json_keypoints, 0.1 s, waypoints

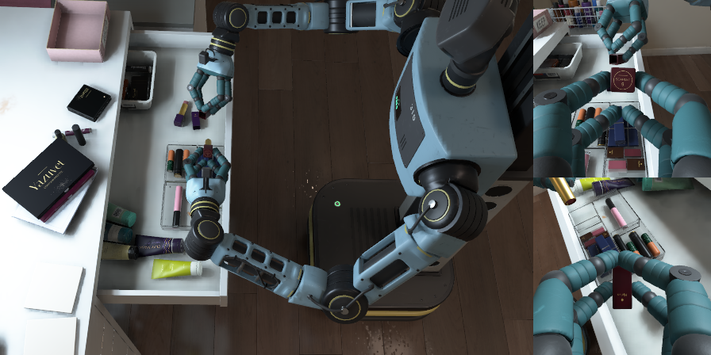R 545 -129 783, 27 76 -59, 89 -43 -15, 0, tips 19 -9 127, 19 3 126, -19 15 130, -19 -15 130. L 531 28 814, 2 -97 -26, -100 0 -5, 15, tips 18 16 131, 19 -15 131, -19 -7 128, -19 7 128. Camera 463 655 1978, -5 -45 -89, -100 0 5
{"right": {"points": [513.2, -220.1, 853.7, 536.3, -124.3, 784.6, 554.1, -132.8, 781.6], "thumb": [18.6, -8.9, 127.5], "index": [18.6, 3.4, 126.1], "middle": [-18.6, 15.3, 130.3], "ring": [-18.6, -15.3, 130.4]}, "left": {"points": [529.1, 144.1, 845.0, 513.4, 28.1, 813.2, 548.7, 28.2, 815.1], "thumb": [18.5, 16.1, 131.2], "index": [18.6, -15.5, 130.5], "middle": [-18.6, -7.4, 128.2], "ring": [-18.6, 7.4, 128.2]}}

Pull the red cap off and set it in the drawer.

{"right": {"points": [510.8, -245.4, 866.5, 545.7, -164.5, 783.6, 567.7, -185.1, 778.4], "thumb": [18.6, -15.7, 129.5], "index": [18.6, 12.4, 129.0], "middle": [-18.6, 12.3, 129.3], "ring": [-18.6, -12.3, 129.4]}, "left": {"points": [527.9, 144.6, 845.2, 521.1, 28.7, 813.4, 541.1, 28.9, 814.5], "thumb": [18.5, 10.1, 129.2], "index": [18.6, -6.9, 127.5], "middle": [-18.6, -7.7, 127.8], "ring": [-18.6, 7.7, 127.8]}}
